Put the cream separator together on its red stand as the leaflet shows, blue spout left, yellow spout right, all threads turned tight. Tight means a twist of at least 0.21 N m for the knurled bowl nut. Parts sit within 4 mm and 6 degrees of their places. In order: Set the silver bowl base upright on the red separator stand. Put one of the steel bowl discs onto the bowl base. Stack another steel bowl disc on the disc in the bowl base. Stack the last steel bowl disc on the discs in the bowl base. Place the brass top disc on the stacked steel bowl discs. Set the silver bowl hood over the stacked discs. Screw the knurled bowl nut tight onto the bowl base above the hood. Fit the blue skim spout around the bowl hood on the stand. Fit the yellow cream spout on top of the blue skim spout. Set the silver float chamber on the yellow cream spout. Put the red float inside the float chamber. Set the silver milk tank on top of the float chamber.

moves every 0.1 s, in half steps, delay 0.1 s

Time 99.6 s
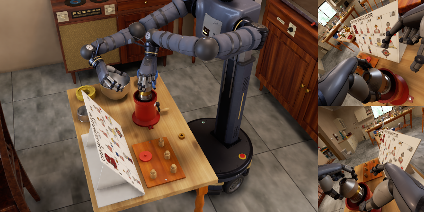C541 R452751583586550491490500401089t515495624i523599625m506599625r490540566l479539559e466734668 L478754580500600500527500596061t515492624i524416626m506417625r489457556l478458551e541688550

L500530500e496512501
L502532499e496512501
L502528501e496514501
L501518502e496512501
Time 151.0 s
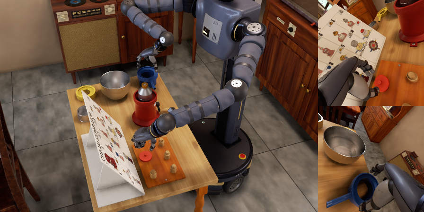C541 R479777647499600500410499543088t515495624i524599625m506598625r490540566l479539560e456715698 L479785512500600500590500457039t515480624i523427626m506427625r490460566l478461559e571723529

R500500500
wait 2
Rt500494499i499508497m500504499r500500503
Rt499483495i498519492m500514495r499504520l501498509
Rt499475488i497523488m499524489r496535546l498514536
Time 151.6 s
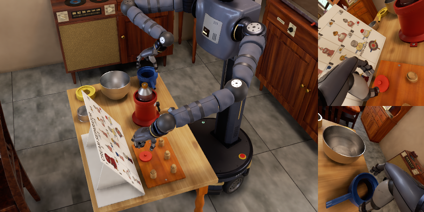C541 R479777647500600500410500543095t515492624i524603624m506601624r490540568l479539560e456714698 L479785512500600500590500457039t515480624i523427626m506427625r490460566l478461559e571723529

Rt500476485i498520488m498525487r494577540l493554543
Rt499485487i499514489m498515490r495584517l490582517
Rt501493493m499510493r501552496l490571489
Rt501497496r503518493l498533482
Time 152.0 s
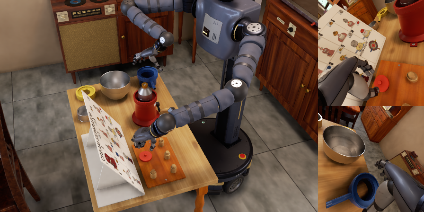C541 R479777647500600500410500543096t514465608i521627609m504626611r484617612l471603602e456714698 L479785512500600500590500457039t515480624i523427626m506427625r490460566l478461559e571723529

Rr503509494l501510491
R500504500t501500500m500499500r501504498
R500518500t500505504i500498502m500497502e498492494
R500532500t500501500i499500500m500499500e498490488
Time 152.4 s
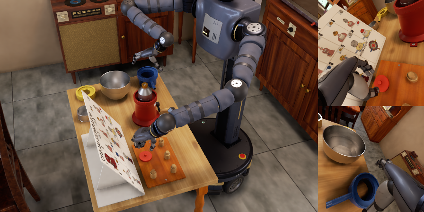C541 R479778647500600500410500543096t515464607i521629607m504630609r488629606l470623586e456715698 L479785512500600500590500457039t515480624i523427626m506427625r490460566l478461559e571723529

R500542500t500505504i500497502m500498501e501508489
R500544500t500500501i500499500m500500501e502520493
R500538500t500506504i500497502m500498501
R500528500t500510507i500494504m500496502
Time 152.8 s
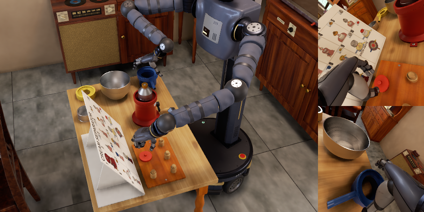C541 R479787647500600500410500543096t515468610i521627609m504628610r488628607l470623586e456716696 L479785512500600500590500457039t515480624i523427626m506427625r490460566l478461559e571723529

Rt500499499i500502499m500499500
Rt500495497i500502500m500501500
Ri500503499
R500500500
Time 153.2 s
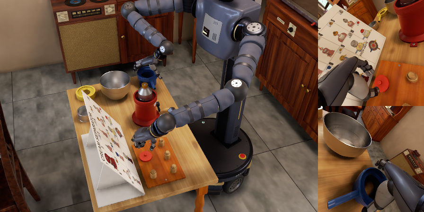C541 R479790647500600500410500543096t515468610i521627609m504627611r488628607l470623586e456718695 L479785512500600500590500457039t515480624i523427626m506427625r490460566l478461559e571723529

Rt503502504i503497503m500497504r498497503
Rt504510509m499496504r498494504
Rt505517511i502497503m499493504r498492505
Rt503511507i500497503m499491503r498491504
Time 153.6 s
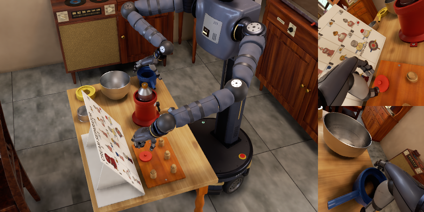C541 R479790647500600500410500543096t519473616i524625612m504624614r486624610l470623586e456718695 L479785512500600500590500457039t515480624i523427626m506427625r490460566l478461559e571723529

Rt498521508m500492503r499491504
Rt495523507i500500501m501497503r499491503
Rt494522505i500502499m501497503r500491503
Rt492522504i500503499m500493503r500491503
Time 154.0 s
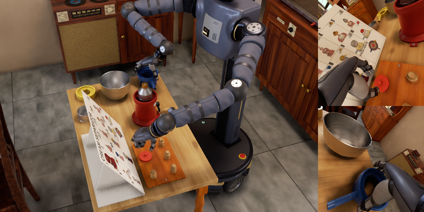C541 R479790647500600500410500543096t518492624i524623614m504619617r484615613l470623586e456718695 L479785512500600500590500457039t515480624i523427626m506427625r490460566l478461559e571723529

Rt491522503i500503499m500491502r501491503
Rt495520503i500503499r502490503
Rt501520503i501504497
R501502502500500500500t504521504m500491502r502491503
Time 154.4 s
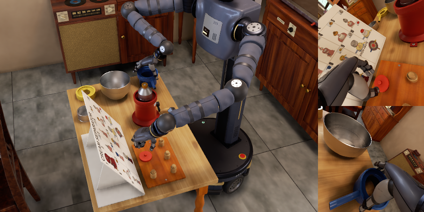C541 R479790647500600500410500543096t514493624i524628612m503619618r483617613l470623586e456718695 L479785512500600500590500457039t515480624i523427626m506427625r490460566l478461559e571723529

Rt505520503i501503497
R500500500t504518503i500503497 Li500499500
Lt499505501i499492501m500507497
Lt499516501i496481501m499521482
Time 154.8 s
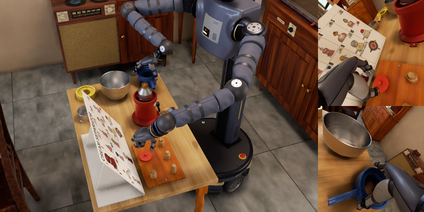C541 R479790647500600500410500543096t522496625i524627613m503619617r483617613l470623586e456718696 L479785512500600500590500457039t515480624i523426626m506427625r490460566l478461559e571723529

Lt500526500i494473499m500529462
Lt500526498i494476497m500520461
Li495486497m501508470
Lt500508498m501502488
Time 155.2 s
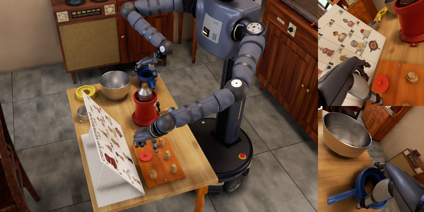C541 R479790647500600500410500543096t523496625i524627613m503619617r483616613l470623586e456718696 L479785512500600500590500457066t515507624i517397625m506456585r490460566l478461559e571723529

Lm501501494
Lm500500496
R500496500 Lt500494502i500506502
R500486500 Lt500488502i500511502
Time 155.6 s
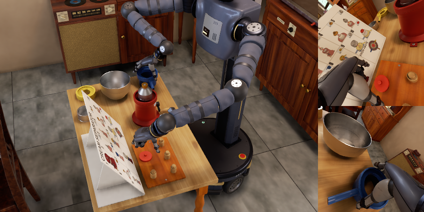C541 R479790647500600500410500543096t523496625i524627613m503619617r483616613l470623586e456718696 L479785512500600500590500457072t515512623i515394624m506457575r490460566l478461559e571723529

R500468492 Lt500489501i500511501
R500448473498502501500e496460474 Lt500489500i500512500
R500432454e497428449 Lt500491499i500510499
R502422437498500501500e504394430 Lt500490500i500512500e498498499
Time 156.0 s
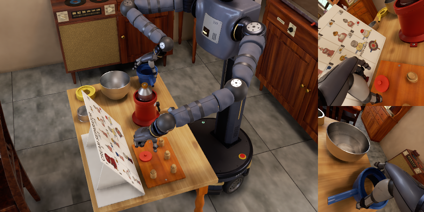C541 R479781643500600499410500544096t523496625i524627613m503619617r483616613l470623586e456713693 L479785513500600500590500457050t515498625i515410625m506456574r490460566l478461559e571722529

R501418427498500501500e513378427 Lt500488500i500512500
R500416425498502501500e526382434 Lt500488500i500513500
R499416423496502501500e532402442 Lt500490500i500512500
R499420423497502503500e537414449 Lt500491500i500512500
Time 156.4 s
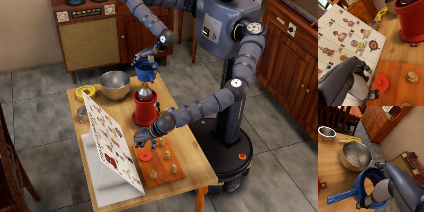C541 R479763627499600497411500545096t523496625i524627613m503619617r483616613l470623586e459689678 L479785512500600500590500457029t515484625i515425625m506456574r490460566l478461559e571722529

R499422421e545418449 Lt500491500i500505500
R498424419498502501500e548428452 Lt500491500i500505500
R499426415496502501500e541452456 Lt500497499i500506499
R499428415496500501500e537472455 Lt500499500i500502500
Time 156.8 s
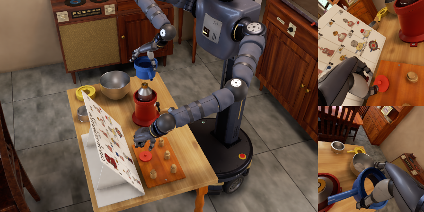C541 R479746609498600496411500546096t523496625i524627613m503619617r483616613l470623586e468671667 L479785512500600500590500457014t515474625i515433626m506457574r490460566l478461559e571722529

R498432413496500501500e537482451 Lt500496499i500504499
R497438409496502501500e539488444 Lt501487497i501510497m500500498r500499498l501500498
R500452410497502503500e538504438 Lt500499500i500501500m500500501r500500501l501500500
R500480416497500503500e524532440 Lt500502501i500496501m500500501r500500501
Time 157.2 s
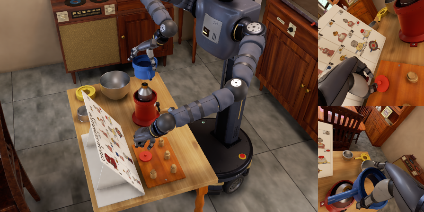C541 R479731589497600493412500547096t523496625i524627613m503619617r483616613l470623586e477666655 L479785512500600500590500457003t515467623i516441624m506457573r490459565l479461558e571722528

R499506435496500501500e510550451 Li499493502l500500501
R498522467e500542473
R497522490e495528489
R500510500
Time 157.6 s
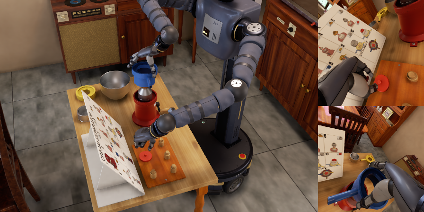C541 R479733577496600492412500547096t523496625i524627613m503619617r483616613l470623586e481674645 L479785512500600500590500457011t515471624i515435625m506456574r490460566l479461559e571722529

hold
hold
hold
R500502500500498500500
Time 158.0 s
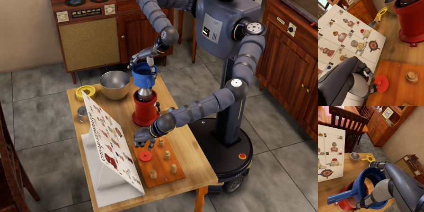C541 R479734577496600492412500547096t523496625i524627613m503619617r483616613l470623586e480676644 L479785512500600500590500457011t515471624i515435625m506456574r490460566l479461559e571722529

R500504500500494500500e492512502
R502504499500492500500e489518504
R502506499500492500500e489520504
R500518500e492516502
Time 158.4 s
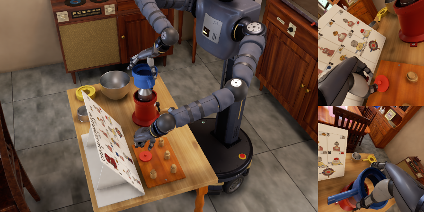C541 R479735576496600492410500543096t523496625i524627613m503619617r483616613l470623586e479678645 L479785512500600500590500457011t515471624i515435625m506456574r490460566l479461559e571722529

R500528500e494518500
R500534500e491530499
R501534502e489540497
R501534502
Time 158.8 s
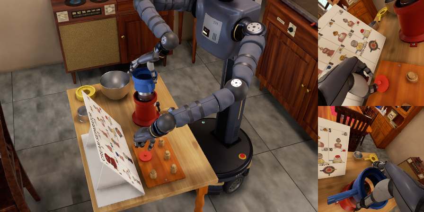C541 R479742576496600492409500542096t523496625i524627613m503619617r483616613l470623586e477683644 L479785512500600500590500457011t515471624i515435625m506456574r490460566l479461559e571722529

R500534500
R502536499
R502534499e497528497
R501526502e494532500
